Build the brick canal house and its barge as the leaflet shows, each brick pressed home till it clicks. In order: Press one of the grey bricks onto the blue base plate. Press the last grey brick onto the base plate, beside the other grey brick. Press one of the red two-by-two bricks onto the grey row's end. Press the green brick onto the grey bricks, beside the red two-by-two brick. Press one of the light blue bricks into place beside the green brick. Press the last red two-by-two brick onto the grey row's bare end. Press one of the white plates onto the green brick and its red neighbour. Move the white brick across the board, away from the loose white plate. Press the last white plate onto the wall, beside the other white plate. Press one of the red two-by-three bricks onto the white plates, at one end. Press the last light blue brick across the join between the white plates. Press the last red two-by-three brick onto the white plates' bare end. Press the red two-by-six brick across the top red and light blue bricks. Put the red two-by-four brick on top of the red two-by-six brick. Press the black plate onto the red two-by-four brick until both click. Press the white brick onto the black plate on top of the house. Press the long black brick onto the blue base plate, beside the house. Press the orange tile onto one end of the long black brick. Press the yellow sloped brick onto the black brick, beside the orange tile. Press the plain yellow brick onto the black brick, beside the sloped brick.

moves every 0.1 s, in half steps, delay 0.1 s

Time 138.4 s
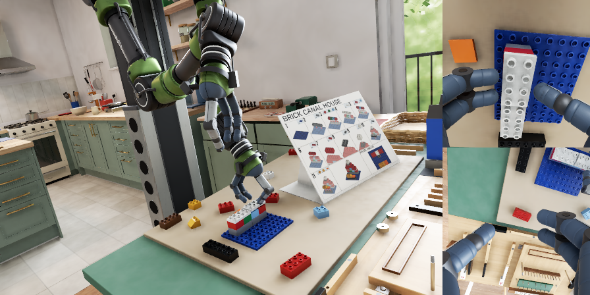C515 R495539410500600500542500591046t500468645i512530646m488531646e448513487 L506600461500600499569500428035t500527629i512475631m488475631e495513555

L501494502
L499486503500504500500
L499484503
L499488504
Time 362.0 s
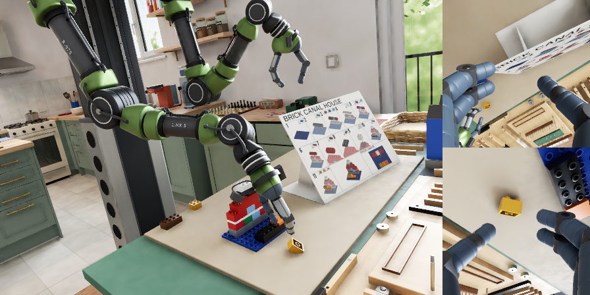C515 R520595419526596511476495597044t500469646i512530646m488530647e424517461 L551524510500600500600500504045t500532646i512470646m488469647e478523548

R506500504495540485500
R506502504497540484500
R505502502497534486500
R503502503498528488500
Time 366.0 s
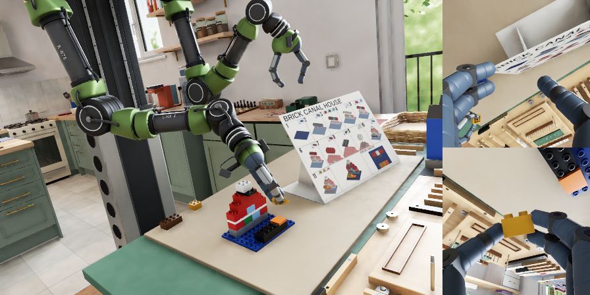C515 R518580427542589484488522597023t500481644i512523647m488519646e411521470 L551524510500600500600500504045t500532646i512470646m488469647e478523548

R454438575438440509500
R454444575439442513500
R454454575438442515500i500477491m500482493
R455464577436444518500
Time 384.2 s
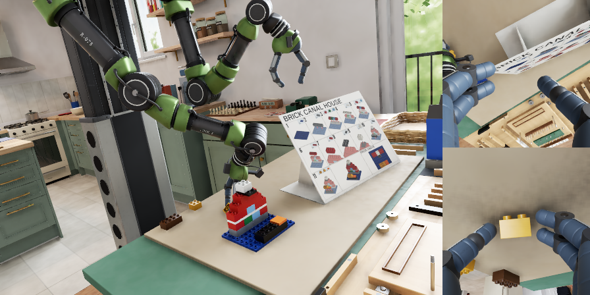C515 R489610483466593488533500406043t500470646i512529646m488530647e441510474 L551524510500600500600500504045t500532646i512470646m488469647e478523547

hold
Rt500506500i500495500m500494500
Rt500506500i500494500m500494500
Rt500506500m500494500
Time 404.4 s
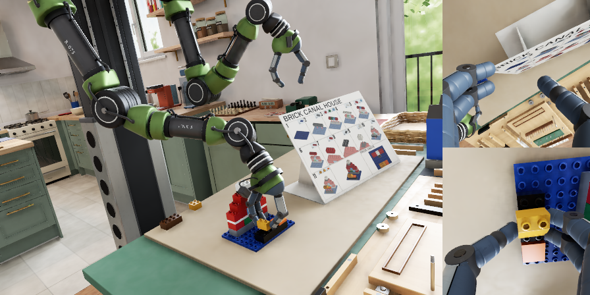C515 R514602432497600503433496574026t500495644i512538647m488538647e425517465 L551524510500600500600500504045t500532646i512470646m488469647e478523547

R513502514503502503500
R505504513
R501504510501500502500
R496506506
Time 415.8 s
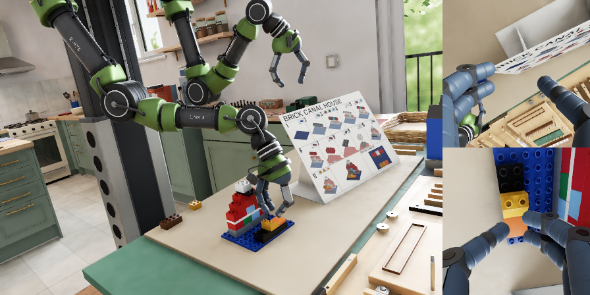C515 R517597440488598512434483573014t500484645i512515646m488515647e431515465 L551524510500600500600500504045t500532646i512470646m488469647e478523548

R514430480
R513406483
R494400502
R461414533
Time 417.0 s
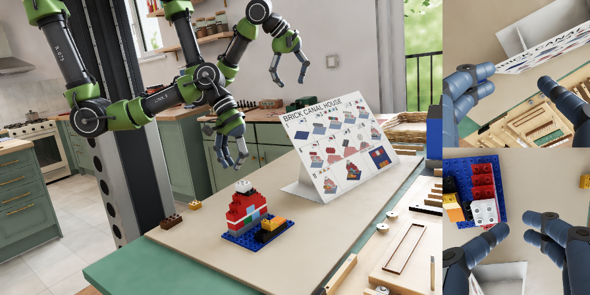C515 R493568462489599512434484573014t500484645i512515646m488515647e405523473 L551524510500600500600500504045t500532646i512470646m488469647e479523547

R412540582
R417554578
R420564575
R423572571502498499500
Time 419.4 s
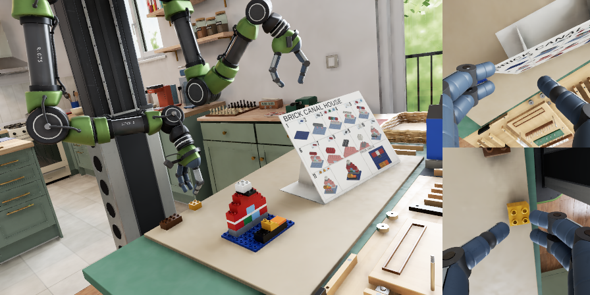C515 R458596495489599512432484572024t500484645i512524647m488524647e376521466 L551524510500600500600500504045t500532646i512470646m488469647e479523547

Ri500514500m500513500
Ri500513499m500513499
Ri500511499m500511499
hold
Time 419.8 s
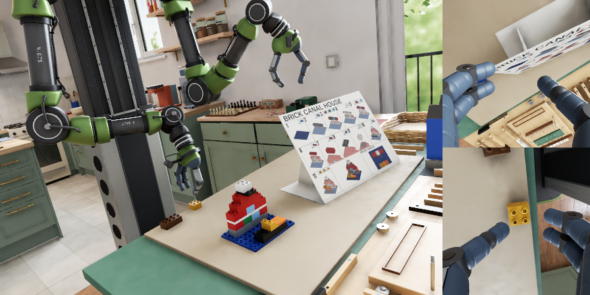C515 R458596495489599512432484572038t500484645i512539647m488539647e376521466 L551524510500600500600500504045t500532646i512470646m488469647e479523547

hold
hold
hold
R509532507
R519564510
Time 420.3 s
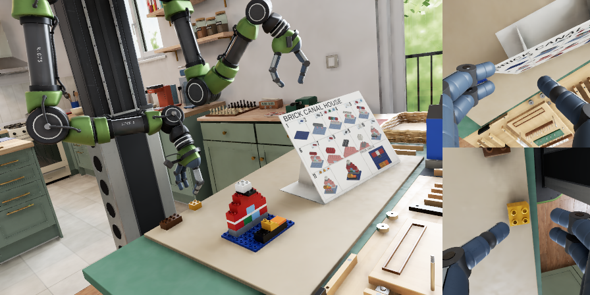C515 R458596495489599512432484572043t500484645i512544646m488544647e376521466 L551524510500600500600500504045t500532646i512470646m488469647e479523547

R519582510
R508574506
R501548504
R498522501
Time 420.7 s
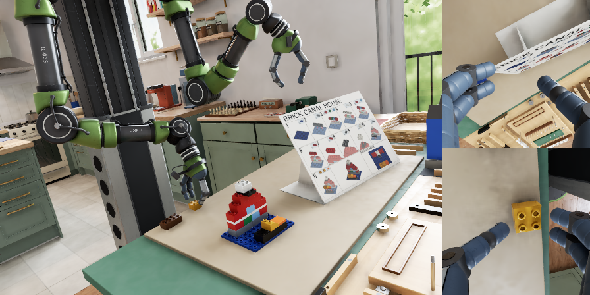C515 R461608497489599512432484572044t500484645i512544646m488544647e381522469 L551524510500600500600500504045t500532646i512470646m488469647e479523547

R498506501
Rt500500501
hold
Rt500498501i500492500m500492500
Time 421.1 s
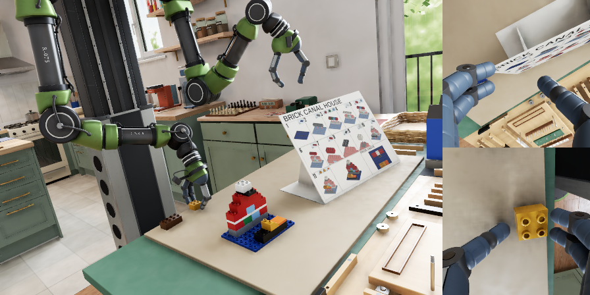C515 R462610497489599512432484572043t500485645i512544646m488544647e382522469 L551524510500600500600500504045t500532646i512470646m488469647e479523547

Rt500516495
Rt500519493
Rt500517494
Rt500511495i500496500m500496500
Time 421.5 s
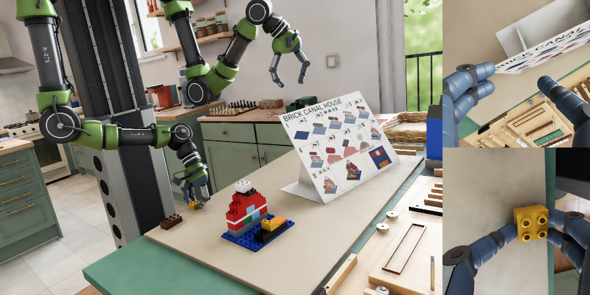C515 R461611497489599512432484572028t500495643i512540647m488540647e382523469 L551524510500600500600500504045t500532646i512470646m488469647e479523547

Ri500491500m500491499
Ri500486499m500486498
Ri500483498m500483498
Ri500482498m500482498
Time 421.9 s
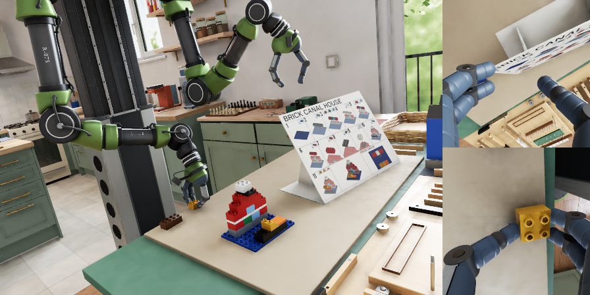C515 R461611497489599512432484572027t500496642i512540647m488540647e382523469 L551524510500600500600500504045t500532646i512470646m488469647e479523547

Ri500482497m500482497
hold
hold
R501472496
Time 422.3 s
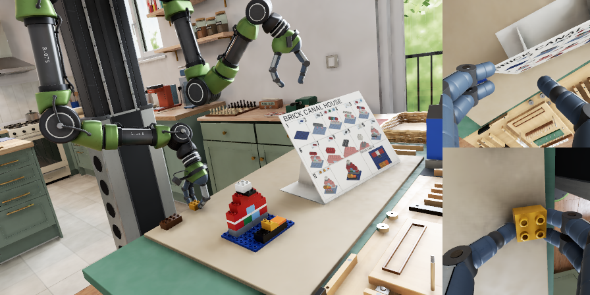C515 R461611497489599512432484572026t500493644i512536647m488536647e382523469 L551524510500600500600500504045t500532646i512470646m488469647e479523547

R508446487
R524422466
R538414446
R550412432500502500500
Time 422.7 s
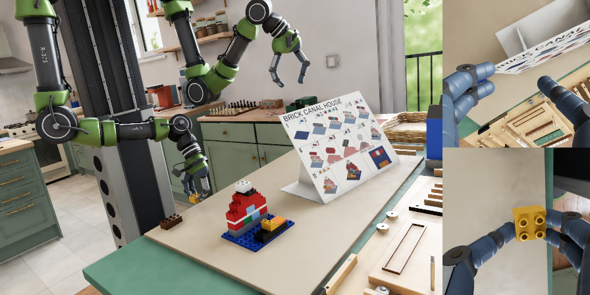C515 R464601493489599512432484572026t500493644i512536647m488536646e380522469 L551524510500600500600500504045t500532646i512470646m488469647e479523547

R556412423
R558414423
R560414422
R559416420
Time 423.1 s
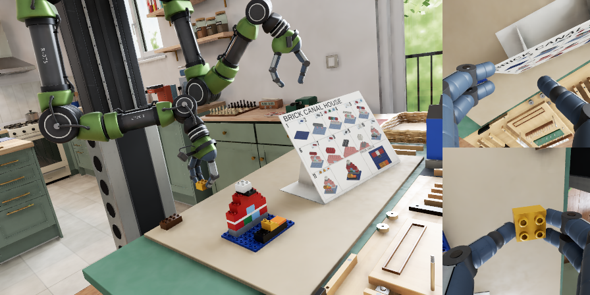C515 R474586480489599513433483572026t500493644i512536647m488536646e382523472 L551524510500600500600500504045t500532646i512470646m488469647e479523547

R560420417
R564432412
R567444407498502501500
R571460401
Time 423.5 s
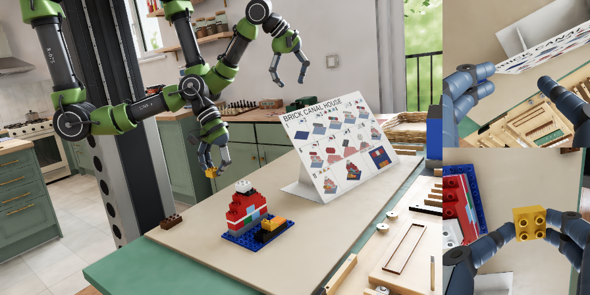C515 R485573465489599513433483572026t500493644i512536647m488536646e392523474 L551524510500600500600500504045t500532646i512470646m488469647e479523547

R572476398
R574494398
R576508397497502499500
R574518398
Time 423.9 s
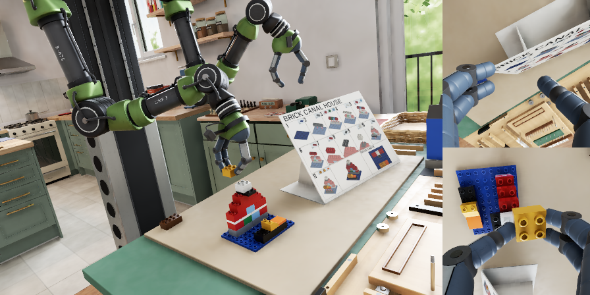C515 R499569447489599512434483573026t500492644i512536647m488536646e407522471 L551524510500600500600500504045t500532646i512470646m488469647e479523547

R573526400
R566542409
R554562424
R526588459499502498500
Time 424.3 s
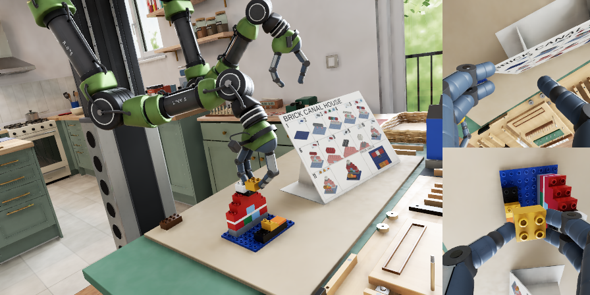C515 R512575430489599512434483574026t500492644i512536647m488536646e423518465 L551524510500600500600500504045t500532646i512470646m488469647e478523547

R500606494
R484604514
R479588520
R486554513
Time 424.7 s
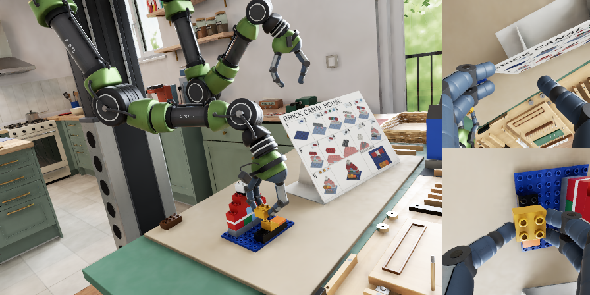C515 R513592428489599512435484574026t500492644i512536647m488536646e428516462 L551524510500600500600500504045t500532646i512470646m488469647e478523548

hold
hold
hold
hold
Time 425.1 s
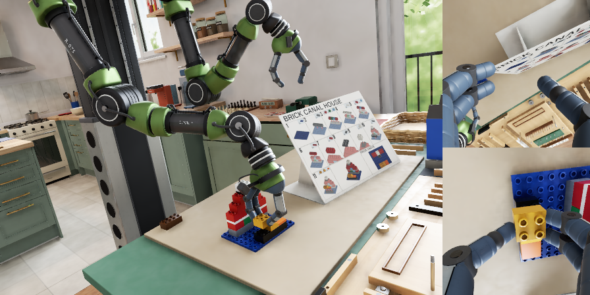C515 R512597429489599512435484574026t500492644i512536647m488536646e427516462 L551524510500600500600500504045t500532646i512470646m488469647e478523548

R498500505497498499500
R494504508496496499500
R493516509
R491526510
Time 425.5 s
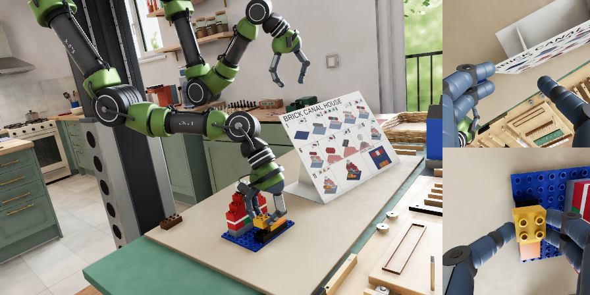C515 R512598429490599510434485573026t500492644i512536647m488536646e427516463 L551524510500600500600500504045t500532646i512470646m488469647e478523548

R490528508
R492520507
R493512505
R497508503
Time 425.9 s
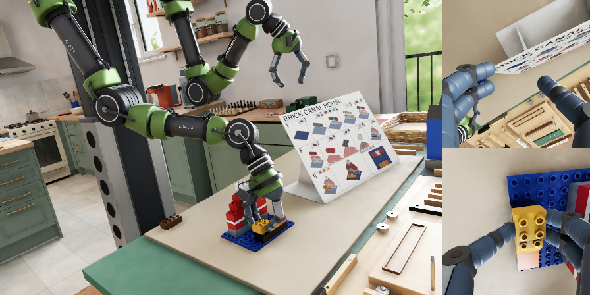C515 R510602431489599510433486573026t500492644i512536647m488536646e427516463 L551524510500600500600500504045t500532646i512470646m488469647e478523548

hold
R503502501
R504502501
R504504499
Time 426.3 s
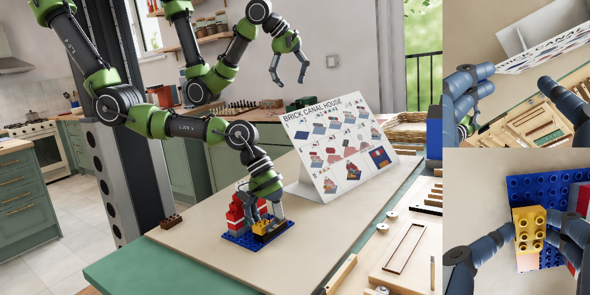C515 R511603431489599510433486573026t500493644i512536647m488536646e427516463 L551524510500600500600500504045t500532646i512470646m488469647e478523548

R500504500
R498504501
R498506501
R498508501
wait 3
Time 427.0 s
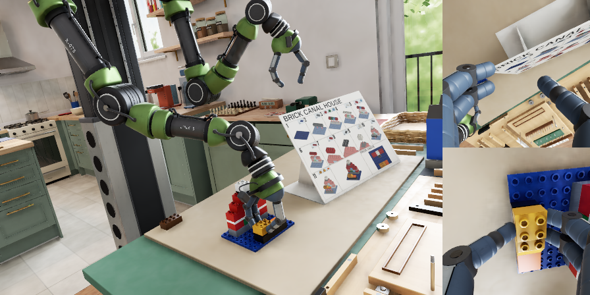C515 R511604431489599510433485573026t500493643i512536646m488536646e428516463 L551524510500600500600500504045t500532646i512470646m488469647e478523547

Rt500483503i500511500m500513500
Rt500482504i500517500m500517500
Rt500481504i500518500m500518500
Rt500490501i500507499m500507499
Rt500503499i500496500m500497500
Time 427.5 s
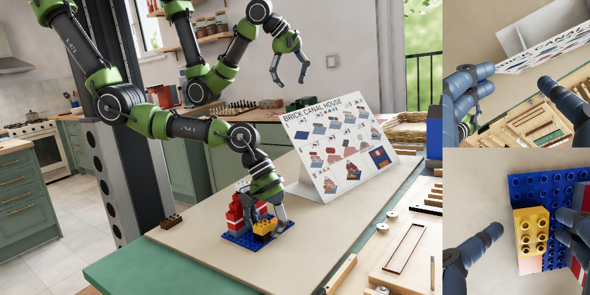C515 R511605431489599510433485573059t500476647i512552647m488552647e428516463 L551524510500600500600500504045t500532646i512470646m488469647e479523547

Rt500508499i500493500m500493500
Rt500509499
Ri500497500m500496500
Ri500498500
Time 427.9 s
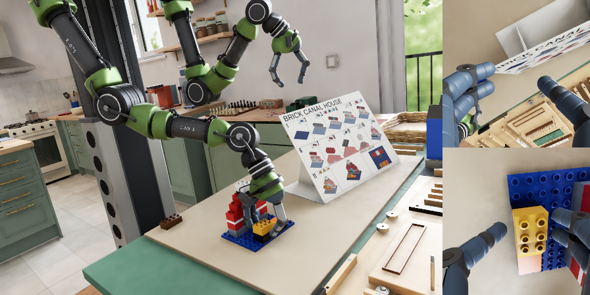C515 R511605431489599510433486573047t500482646i512546647m488546646e428516463 L551524510500600500600500504045t500532646i512470646m488469647e478523548

hold
hold
hold
R497468499506500506500
R497442499515500514500t500501500
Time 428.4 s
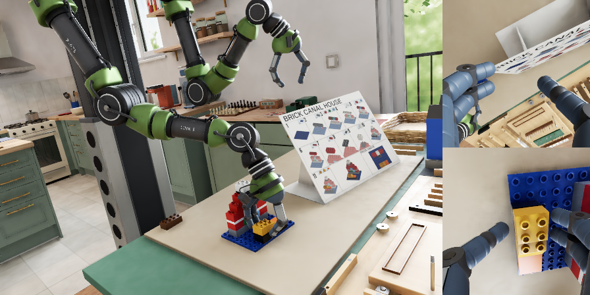C515 R511605431489599510433486573044t500483646i512545647m488545646e428516463 L551524510500600500600500504045t500532646i512470646m488469647e478523547

R499444498
R498470501509500507500
hold
hold
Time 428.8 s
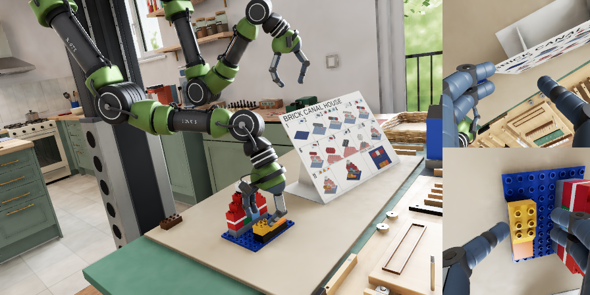C515 R511597431484597517435477572043t500484646i512545647m488545646e429515462 L551524510500600500600500504045t500532646i512470646m488469647e478523548

R498498501
Rt500510498i500491500m500491500
Ri500487501m500487501
Ri500489502m500490502
Ri500490502m500490502
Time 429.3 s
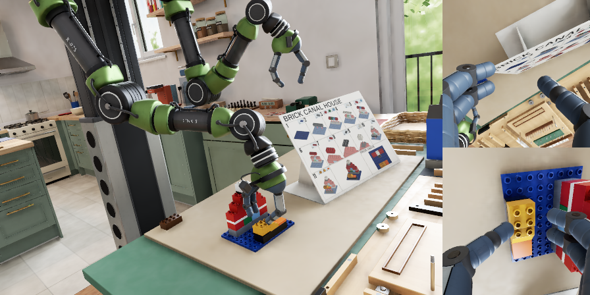C515 R511597431483597517435476572030t500491645i512538647m488538647e430515461 L551524510500600500600500504045t500532646i512470646m488469647e478523548

Ri500489501m500489501
Ri500487500m500488500
Ri500487499m500487499
Ri500487498m500487498
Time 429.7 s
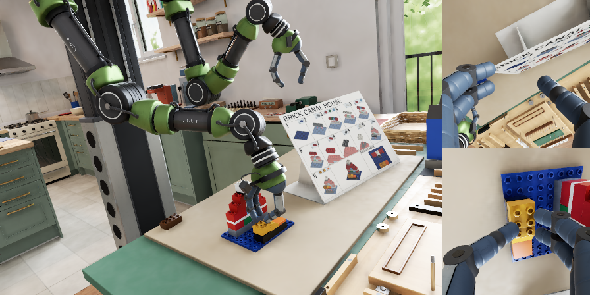C515 R511597431483597517435476572015t500494644i512525649m488526648e430515461 L551524510500600500600500504045t500532646i512470646m488469647e478523548

Ri500487497m500487498
Ri500488498m500488498
hold
Rm500495499
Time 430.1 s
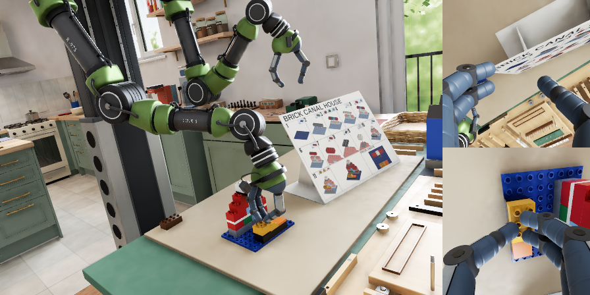C515 R511597431483597517435476572000t500494644i512510646m488511646e430515461 L551524510500600500600500504045t500532646i512470646m488469647e478523548

hold
hold
R493500505t500497501i500501500m500501500
R489500510t500503499i500496499m500497499
R484502514t500512494i500490495m500491496
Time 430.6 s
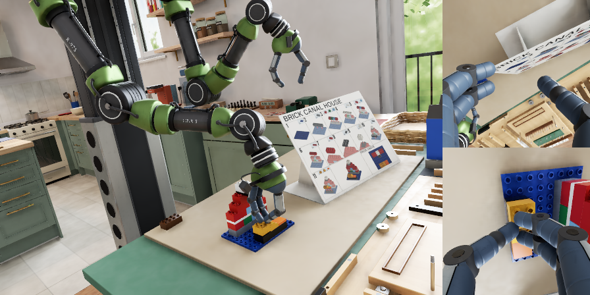C515 R511597431483597517435476572000t500494644i512506646m488507646e430515461 L551524510500600500600500504045t500532646i512470646m488469647e478523548

R484502514t500520489i500484492m500484493
R487502511t500517490m500486493
R493504505t500509495i500492496m500492496
R496510501t500503499i500497499m500498499
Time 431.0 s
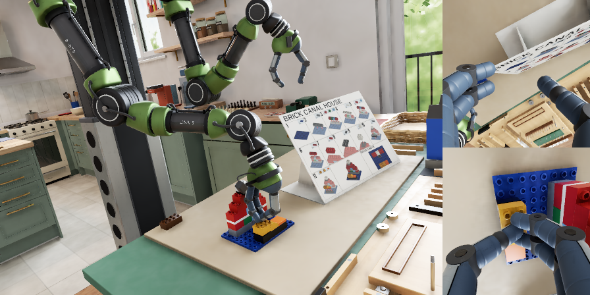C515 R508597433483597517435476572000t500499642i512503644m488503644e427516463 L551524510500600500600500504045t500532646i512470646m488469647e478523548

R498516501t500496502i500502501m500503501
R498520501t500496501i500502501m500503501
R496522501t500496501i500502501
R494528502t500504497i500495498m500495498
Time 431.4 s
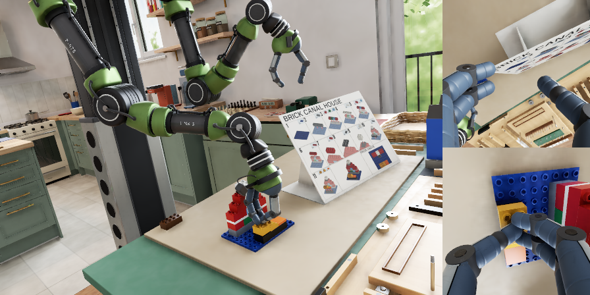C515 R509599433483597517435476572000t500497642i512504645m488505645e428516463 L551524510500600500600500504045t500532646i512470646m488469647e478523547

R493530505t500512493i500489495m500488495
Rt500516491i500485493m500485493
Rt500513494i500487494m500487494
R491516505t500509497i500490497m500491497
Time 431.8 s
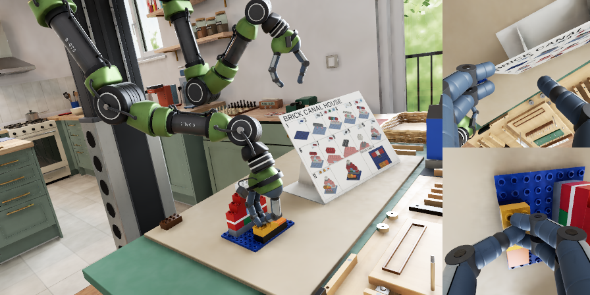C515 R509600433484597516435477572000t500501639i512502643m488503644e429515462 L551524510500600500600500504045t500532646i512470646m488469647e478522547

R491506505t500504499i500493498m500494498
R492492503t500501501i500496500m500497500
R492480503t500497502i500500501m500500501
R494478502t500497502i500501501m500501500
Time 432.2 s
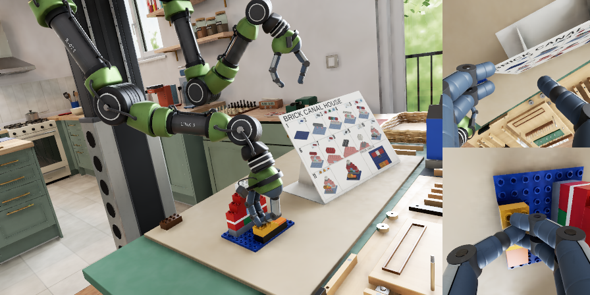C515 R509600433483597517435476572000t500500641i512502644m488503644e428516462 L551524510500600500600500504045t500532646i512470646m488469647e479523547

Rt500499501i500498500m500499500
Rt500501500i500497499m500498499
Rt500502500m500497499
Rt500503499i500495498m500496498
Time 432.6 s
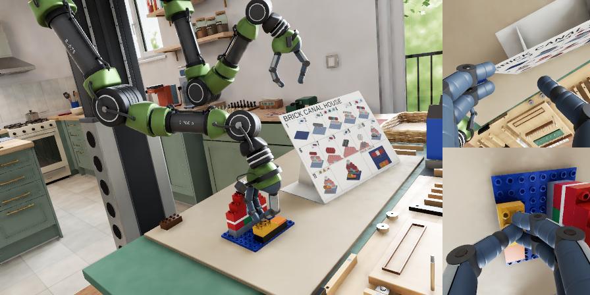C515 R508597433483597517435476572000t500498643i512504646m488504646e427516463 L551524510500600500600500504045t500532646i512470646m488469647e478523548

Rt500504499m500495498
Rt500504498i500494498m500494498
Rt500502499i500495498m500496498
Rt500497501i500499500m500501500
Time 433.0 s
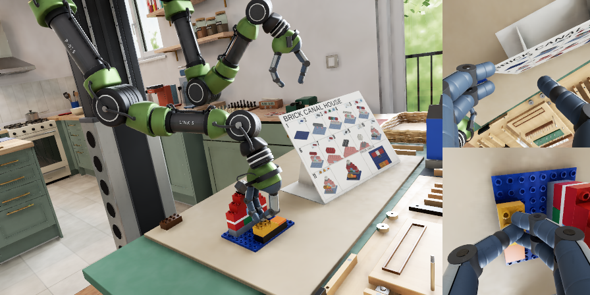C515 R508597433483597517435476572000t500499643i512503646m488504646e427516463 L551524510500600500600500504045t500532646i512470646m488469647e478523547

Ri500500499m500501500
Ri500501500
Rt500498501
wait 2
Rt500495502i500503501m500503501
Rt500481503i500516502m500516502
Rt500470503i500524502m500528502
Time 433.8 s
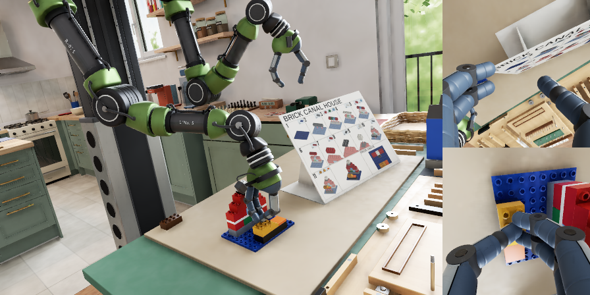C515 R508597433483597517435476572000t500497643i512505646m488505646e427516463 L551524510500600500600500504045t500532646i512470646m488469647e478523547

Rt500470501i500527501m500524501
Rt500478499i500523499m500521499
hold
Ri500507499m500508499
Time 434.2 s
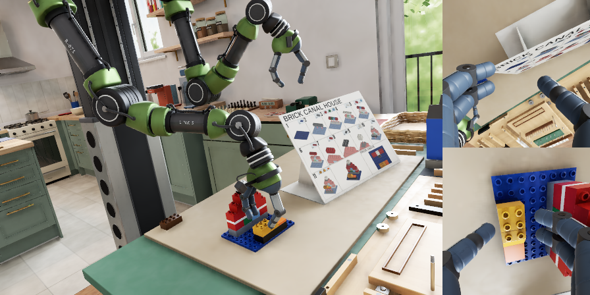C515 R508597433483597517435476572049t500465646i512531648m488531648e427516463 L551524510500600500600500504045t500532646i512470646m488469647e478523548

Rt500499500m500505499
R498496501m500504499
R498488501
R492474501
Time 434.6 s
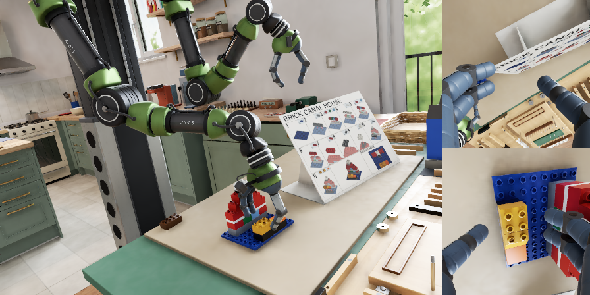C515 R508597433483597517435476572061t500460645i512538647m488538646e427516463 L551524510500600500600500504045t500532646i512470646m488469647e478523548

R483456500m500502500
R470434500
R462412501
R456398501m500501501
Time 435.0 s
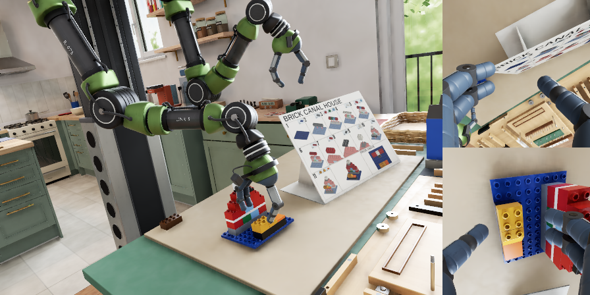C515 R506591433483597517435476572061t500461645i512538647m488539646e423518464 L551524510500600500600500504045t500532646i512470646m488469647e478523548

R455392499m500499500
R457398498m500498500
R461414499m500498500
R473438501
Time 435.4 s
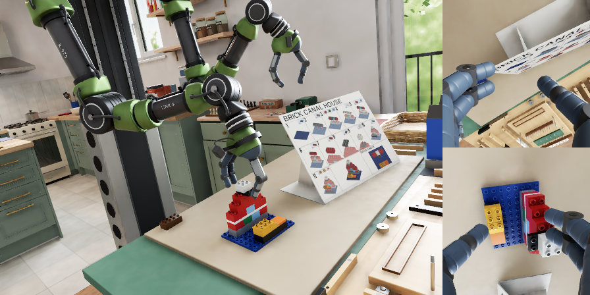C515 R499573433484597517435477572061t500461645i512538647m488539646e415520466 L551524510500600500600500504045t500532646i512470646m488469647e478523548

R485466501
hold
hold
hold
